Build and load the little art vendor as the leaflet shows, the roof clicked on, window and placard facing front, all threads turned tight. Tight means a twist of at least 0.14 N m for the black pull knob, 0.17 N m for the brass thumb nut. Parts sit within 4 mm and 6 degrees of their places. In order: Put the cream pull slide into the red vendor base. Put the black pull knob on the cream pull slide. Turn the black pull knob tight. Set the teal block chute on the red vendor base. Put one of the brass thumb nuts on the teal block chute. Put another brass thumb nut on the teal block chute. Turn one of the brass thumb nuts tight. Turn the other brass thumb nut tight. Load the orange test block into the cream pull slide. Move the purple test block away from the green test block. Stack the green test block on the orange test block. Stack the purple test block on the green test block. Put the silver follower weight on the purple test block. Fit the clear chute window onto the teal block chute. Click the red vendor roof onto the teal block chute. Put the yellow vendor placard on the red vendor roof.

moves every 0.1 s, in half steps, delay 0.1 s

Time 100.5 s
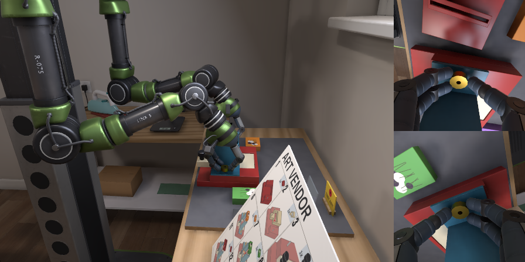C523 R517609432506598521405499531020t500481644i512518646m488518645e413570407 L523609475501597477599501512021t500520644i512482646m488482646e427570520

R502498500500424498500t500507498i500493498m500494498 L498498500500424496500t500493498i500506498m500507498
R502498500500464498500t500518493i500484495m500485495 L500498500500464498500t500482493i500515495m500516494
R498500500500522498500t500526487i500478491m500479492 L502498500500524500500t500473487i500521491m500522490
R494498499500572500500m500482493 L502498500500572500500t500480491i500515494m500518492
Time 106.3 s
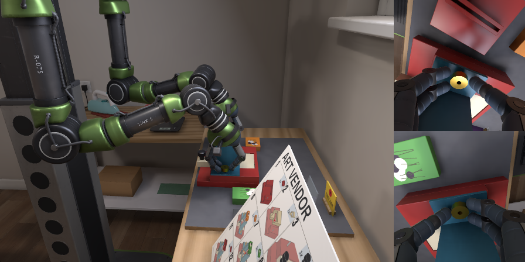C523 R517609432503597522401499516022t500480644i512518646m488519646e414570407 L522609475505597478596501527025t500522645i512480647m488480647e427570521

R498498500500522500500t500526487i500478491m500478491 L500498500500522500500t500496499i500504499m500504499
R494498499500572500500t500523489m500481492 L500498500500572500500t500491496i500507497m500507497
R492498501500604500500t500521490i500481492 L502498500500604500500t500489496i500508497m500508497
R494498501500608498500t500514494i500488495m500487495 L504498500500608498500t500493497i500505498m500505498
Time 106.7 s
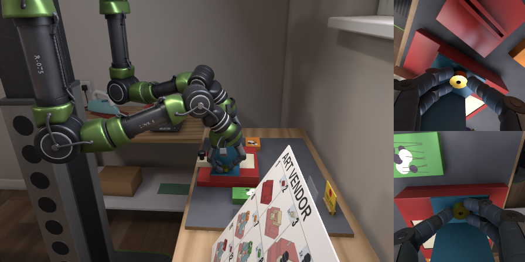C523 R517609432504597522403499523014t500484643i512514645m488516645e413570407 L523609475503597478598501519015t500518644i512485645m488485646e427570520

R496498502498578498500t500505499i500497499m500495499 L502496500498576498500t500498500i500501500m500501500
R498498502498534498500t500499500i500502500m500501500 L500496500498532498500t500502501i500498501m500498501
R500498502498474500500t500498500i500503500m500502500 L498498502498474500500t500503501i500497501m500497501
R502500502500428500500t500498500 L496498502500428500500t500504500i500496500m500496500
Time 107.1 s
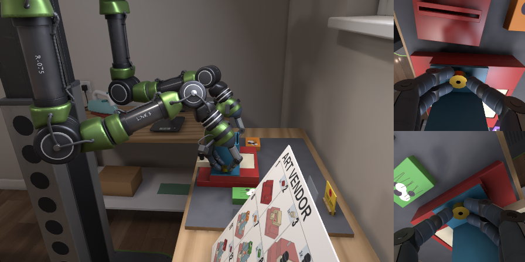C523 R516609432513597518420500560017t500483643i512515646m488517646e414570406 L523609475495597478598500479017t500518645i512484646m488484646e429570519

R502500500500400500500m500501500 L494500501500400500500t500504500i500496500m500496500
R504500500500398498500t500496502i500502501m500502501 L494498499500396498500t500501500i500499500m500501500
R504498498500426498500t500506499i500494499m500494499 L498498500500424498500t500492498i500507498m500507498
R502498500500464498500t500517494i500486495m500485495 L500498500500464498500t500498500i500502500m500503500
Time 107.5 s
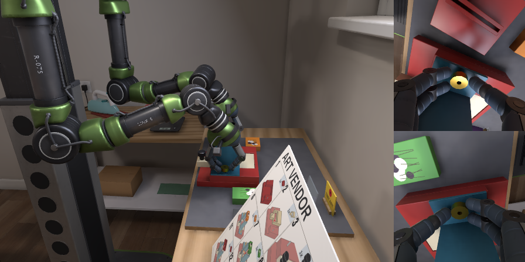C523 R517609432503598522401499516021t500480644i512517646m488518646e414570407 L522609475505597478596501527025t500522645i512481646m488480647e427570521

R498498500500522500500t500526487i500479491m500478491 L502498500500524500500t500494499i500505499m500505499
R494498499500572500500t500521490m500481492 L502498500500572500500t500486494i500510496m500513495
R492498499500604500500t500519491i500483493 L502498500500602500500t500479490i500516493m500519492
R494496499500608498500t500514495i500488496m500487495 L502498498498606498500t500486494i500511496m500513495
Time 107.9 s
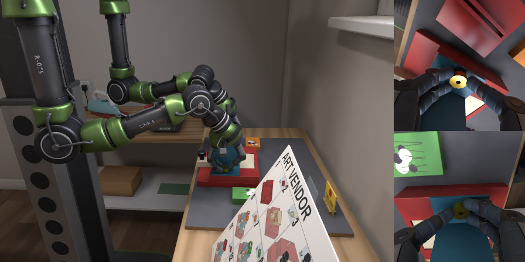C523 R517609432503598522401499516013t500484643i512514645m488515646e414570407 L523609475505597478596501527016t500517644i512485645m488484646e427570521

R496496500500576498500t500505498i500496499m500496499 L502498498498576498500t500496499i500502500m500503499
R496496500498532498500t500499500i500501500m500501500 L500496500498532498500t500502501i500497501m500498501
R498498500498474498500t500498500i500502500m500502500 L498498500500474498500t500504501i500496501m500497501
R500498500500430500500t500498500i500503500m500502500 L494498499500428500500t500505500i500496500m500496500
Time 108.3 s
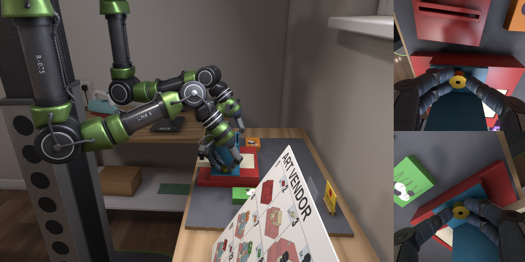C523 R516609432513598518419500559017t500482643i512515645m488517646e413570406 L523609475495597478598500480018t500518644i512484646m488482647e428570519

R502498500500402500500 L494500501500402500500
R504498500500398500500t500496502i500502501 L494498501500398498500t500498501i500501501m500502500
R504498500500424498500t500506499i500494499m500493498 L498498502500424498500t500494499i500504499m500507498
R502498500500464498500t500517494i500486495m500485495 L500498500500462498500t500500501i500501501m500503500
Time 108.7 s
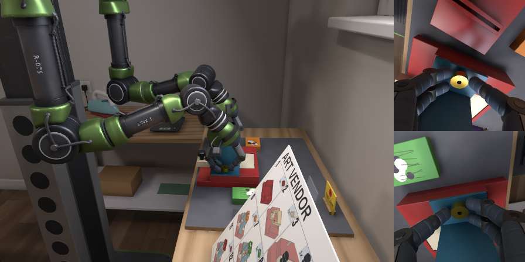C523 R517609432503598522401499516021t500480644i512517646m488518646e414570407 L523609475505597478596501527024t500521644i512481646m488480646e427570521

R498498500500522498500t500527487i500479491m500479491 L500500500500522500500t500496499i500503499m500503499
R496498500500572500500t500521490i500482492m500482492 L500498500500572500500t500489496i500508497m500508497
R492498499500602500500t500518492i500483494m500483493 L502498500500604500500t500482492i500514495m500513495
R494498499500608498500t500513495i500488496m500488496 L504498498500608498500t500488495i500509497m500509497
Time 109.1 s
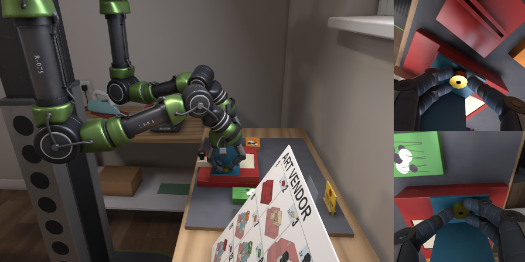C523 R517609432505598521403499524013t500484643i512514645m488514645e413570407 L523609475503597478598501519016t500518644i512485645m488485645e427570520

R494498499500576498500t500505499i500496499m500496499 L502496498498576498500t500497499i500501500m500501500
R496498500500532498500t500500499i500501500m500501500 L500496500498532498500t500503501i500497501m500497501
R500498500500474500500t500499500i500502500m500502500 L498498500498474500500t500504501i500496501m500496500
R502500500498430500500t500498499i500503499m500503499 L496498502500428500500t500505501i500495500m500496500
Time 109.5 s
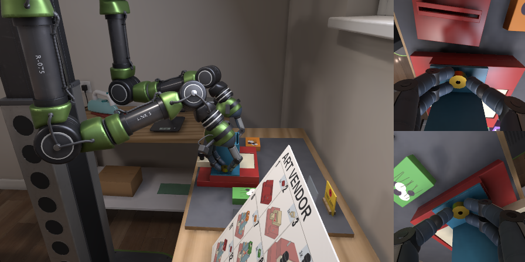C523 R516609432513597518419500559016t500482644i512515646m488516646e413570406 L523609475495597478598500480018t500519644i512484646m488483646e428570519

R502500500500402500500m500502500 L494500501500400500500
R502498500500396498500t500500501i500498500m500499500 L494498499500396498500t500498501i500501501m500501501
R502498500500424498500t500511497i500490497m500489497 L498498500500424498500t500494498i500505499m500504499
R502498500500464498500t500522491i500482494m500481493 L500498500500464498500t500498500i500502500m500502500
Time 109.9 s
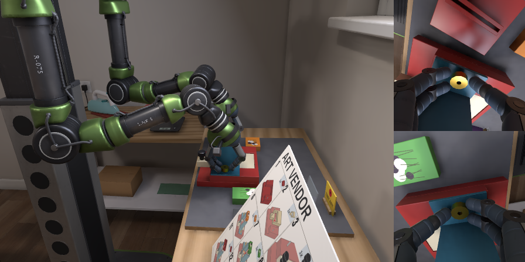C523 R517609432501597522400499509020t500480644i512517645m488517645e415570408 L522609475507597478594501534023t500521645i512481646m488481646e427570521

R498498500500522498500t500522490i500481493m500482493 L500498500500524500500t500493498i500505499m500505499
R496498500500572500500t500519492i500483494m500484494 L500498500500572500500t500487495i500509497m500510497
R494498499500604500500t500517493i500484494m500485494 L502498500500602500500t500481491i500515494m500515494
R494498499500608498500t500513495i500489496m500489496 L502498500500606498500t500487494i500509496m500510496
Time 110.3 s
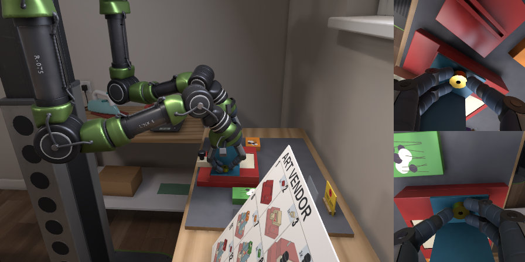C523 R517609432505598522403499524014t500484643i512514645m488514645e413570407 L523609475503597478598501519015t500517644i512485645m488485646e427570520

R496498500498576498500t500505499i500496499m500497499 L502498500498576498500t500496499i500502499m500502499
R498498500498532498500t500499500i500501500m500501500 L500496500498534498500t500502501i500497501m500498501
R500498500500474500500t500498500i500502500m500502500 L498498502500476498500t500504501i500496501m500497501
R500500500500428500500t500498499i500502499m500502499 L494498501500430500500t500504500i500495500m500496500
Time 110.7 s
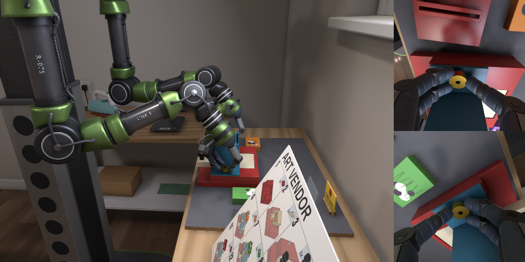C523 R516609432513598518420500560016t500482644i512516646m488516646e414570407 L523609475495597478598500480016t500517644i512484645m488484646e429570519

R502500500500400500500 L494500501500402500500t500503500
R504498500500398498500t500497502i500501501m500502501 L494498499500396498500t500498501i500501501m500501500
R504498500500424498500t500506500i500495500m500495500 L498498500500424498500t500491498i500507499m500508498
R502498498500464498500t500513496i500490497m500490497 L500498500500464498500t500481493i500515496m500516495
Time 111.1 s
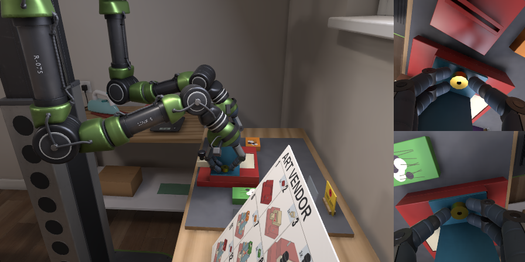C523 R517609432503598522401499516021t500480643i512517645m488517645e414570407 L522609475505597478596501527024t500521645i512480646m488480646e427570521

R498498498500522498500t500518493i500485495m500485495 L500498500500522500500t500474486i500520491m500521491
R494498499500572500500m500487495 L500498500500572500500t500480490i500514494m500518493
R492498499500604500500i500485495m500486495 L502498498500602500500t500483492i500513495m500517494
R494498499500608498500t500515494i500487495m500486495 L502496498498608498500t500485494i500511497m500515495
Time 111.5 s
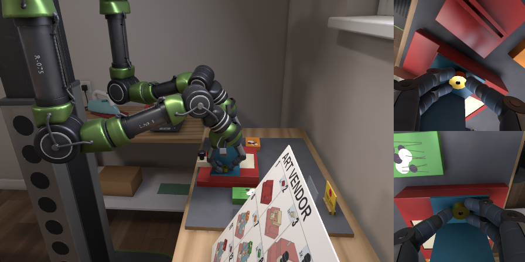C523 R517609432503598522401499516016t500483644i512515646m488516645e414570407 L523609475505597478596501527014t500516643i512486645m488484645e427570521

R496496500500578496500t500516493i500487495m500486495 L502496498498578498500t500485494i500510497m500514495
R498496500498542498500 L502496500498542498500t500486495i500509497
Rt500513495i500490496m500488496 L500496500t500487496m500513496
Rt500510496i500492497m500490496 Lt500489496i500508497m500512496
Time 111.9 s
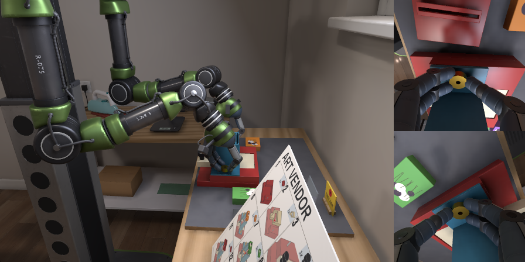C523 R516609432514597517421500562015t500483644i512514646m488516646e414570407 L523609475494597478597501477015t500517644i512486645m488484646e429570519

Rt500508498i500493498m500491498 Lt500490496i500507497m500511496
Lt500492497i500505498m500509497
Rt500509497i500492497m500491497 Lt500494498i500504499m500507498
Rt500505498i500496498m500495498 Lt500497499i500502499m500504499
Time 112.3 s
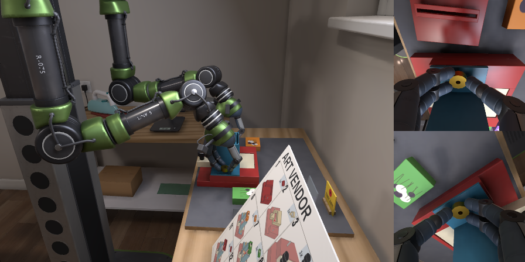C523 R516609432514598517422500562016t500482644i512515646m488516646e414570407 L523609475494597478597500477016t500517644i512485646m488483646e429570519

R498500500500498500500t500500499i500500499m500500499 L498498500500498500500t500499500i500501500m500501500
R498500500500476500500t500499500i500501500m500502500 L498498500500476500500t500501500i500499500m500499500
R500500500500442500500t500497500i500502500m500503500 L496500500500442500500t500503500i500498500m500498500
R502498500502410500500i500503500 L494500499500412500500t500504500i500496500m500497500
R502498498502394500500i500502500m500502500 L492500499500396498500
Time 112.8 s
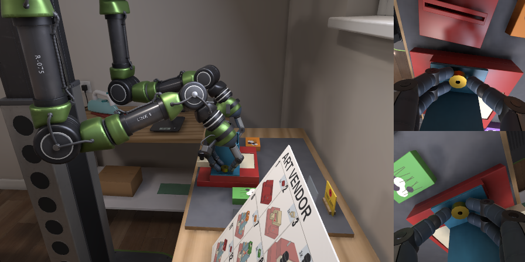C523 R516609432510598519411500546021t500480644i512518646m488518646e413570407 L523609475498597477600501496020t500519645i512483646m488481647e428570520

R504498498500410498500t500503500i500497500m500497500 L496498500500408498500t500498500i500502500m500504499
R502498498500442496500t500514495i500488496m500488496 L498498500500440498500t500488496i500510497m500511496
R500498500500494498500t500502501i500499500m500498500 L502498500500492498500t500478491i500517494m500519493
R496498500500548500500t500503499i500497499m500495498 L500498500500550500500t500474488i500520492m500520492
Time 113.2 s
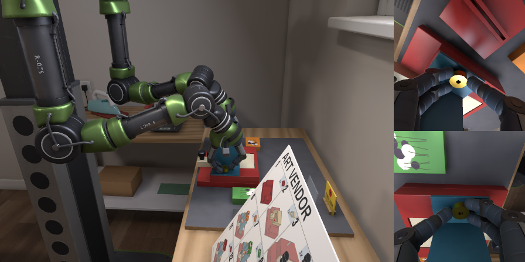C523 R517609432500598522400500500016t500483643i512515645m488517646e415570408 L523609475510597479591500542017t500518644i512484645m488484646e427570521

R494498501500590500500t500511496i500490497m500488496 L502498500500590500500t500479490i500517493m500517493
R492498501500610498500t500513494 L502498500500610500500t500481491i500515494m500515494
R494498499500594498500t500506498i500496499m500495499 L502496500500594498500t500490496i500507497m500508497
R498498500498558498500t500499501i500502501m500503501 Lt500499500i500499500m500501500
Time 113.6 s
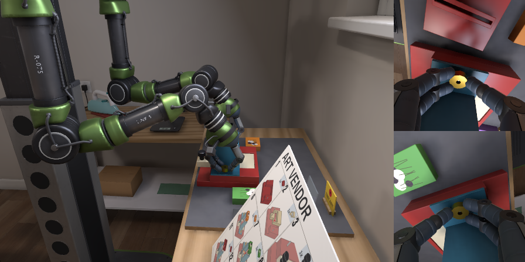C523 R516609432512597519415500553015t500483644i512514645m488515646e413570406 L523609475496597478599501488015t500517644i512485645m488485646e428570520

R500498500498502500500t500498501i500504501m500504501 L498498502498502498500t500502500i500498500m500499500
R500498500500450500500t500496500i500505500m500505500 L496498502498450500500t500503500i500498500m500498500
R502500500500412500500t500497500 L494498501500414500500i500498500m500498500
R502500500500394500500 L494498501500396500500
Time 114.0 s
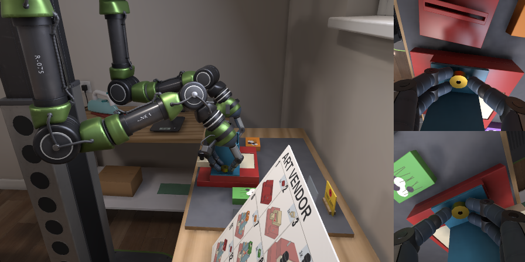C523 R516609432510598520411500546022t500480644i512518646m488519646e413570407 L523609475498597477600501496020t500520644i512483645m488482646e428570520

R504498500500408498500t500501500i500499500m500498500 L498498500500408498500t500498500i500501500m500502500
R502498498500442498500t500510497i500492498m500491498 L500498500500440498500t500487496i500511497m500511497
R500498498500494498500t500520492i500484495m500483494 L500498500500492498500t500477490i500519493m500519493
R496498500500550500500t500499501i500502501m500499500 L500498500500550500500t500476488i500520492m500520491
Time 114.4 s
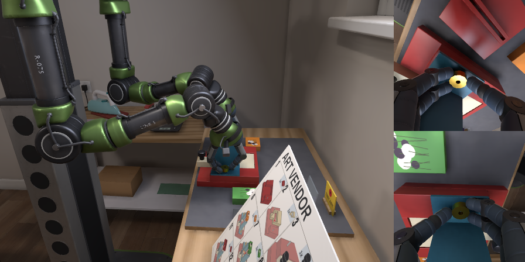C523 R517609432500598522400500500017t500483644i512516645m488517646e415570408 L523609475509597479591500542016t500517644i512484645m488484646e427570521

R492498501500590500500t500503499i500498499m500496499 L500498500500590500500t500478490m500519492
R492498501500610498500t500513495i500490496m500489496 L502498500500610500500t500481492i500516494m500516493
R494498501500594498500t500508497i500494498m500494498 L502498498500594498500t500490496i500508497m500508497
Rt500501499i500501500m500501500 Lt500499500i500499500m500499500
